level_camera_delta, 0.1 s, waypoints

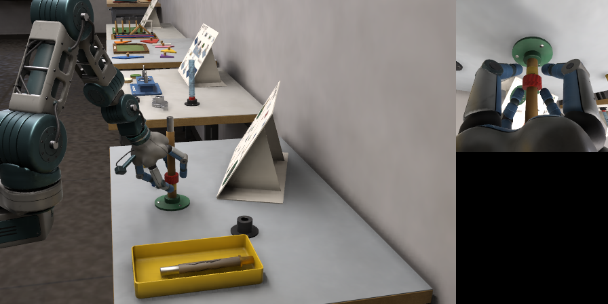R -156 560 1311, 40 84 36, -5 -37 93, 57, tips 0 -38 158, 38 0 157, 0 38 157, -38 0 157. Base. Camera 642, 0 35 94, 100 -1 0

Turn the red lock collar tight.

R503499501501451501501m500499499r499500499 B500500500
